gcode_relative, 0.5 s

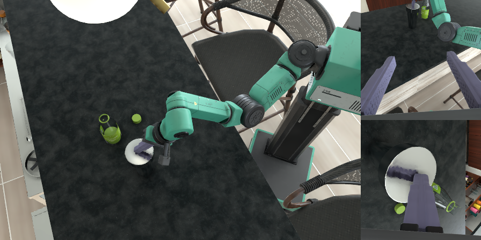R 528 -590 1180, 20 -56 -80, 26 -76 60, 0. L 370 35 1383, 14 -89 -43, -96 -23 17, 80. Camera 821 -313 2070, -44 -19 -88, -37 93 -2

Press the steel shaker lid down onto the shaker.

T1 G91 G1 X-0.3 Y1.1 Z-10.4
T2 G91 G1 X-0.1 Y1.1 Z0.0
